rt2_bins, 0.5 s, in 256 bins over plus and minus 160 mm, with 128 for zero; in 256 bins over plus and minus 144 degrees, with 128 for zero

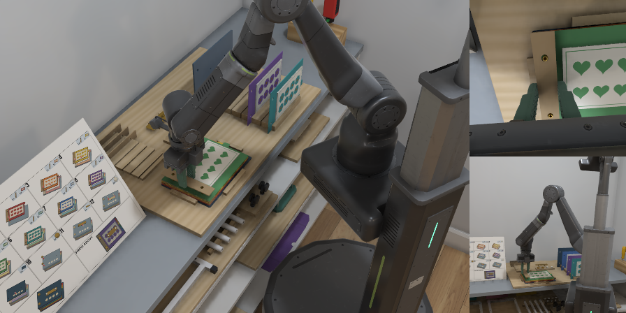R 221 440 867, 0 0 -100, 50 -87 0, 27. Base. Camera -764 841 1961, 63 -35 -69, -49 -87 -1

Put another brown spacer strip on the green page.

0 128 128 116 128 128 128 158 128 128 128
